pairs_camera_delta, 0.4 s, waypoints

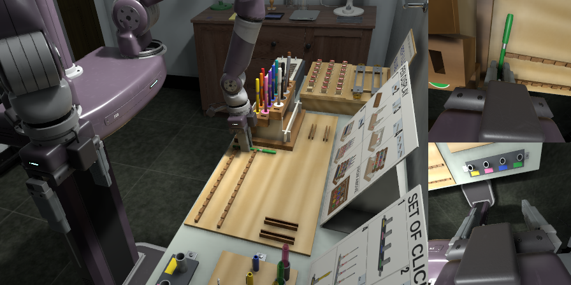R -206 89 547, 8 82 56, -35 55 -76, 94. L 102 10 1106, 22 83 51, -38 55 -75, 16. Base. Camera 1459, -8 -82 -56

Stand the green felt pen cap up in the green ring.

R: position x=+0 y=+0 z=+0 | L: position x=+1 y=+2 z=+1 grip=-16 | base forward=+0 left=+0 turn_left=+0.0
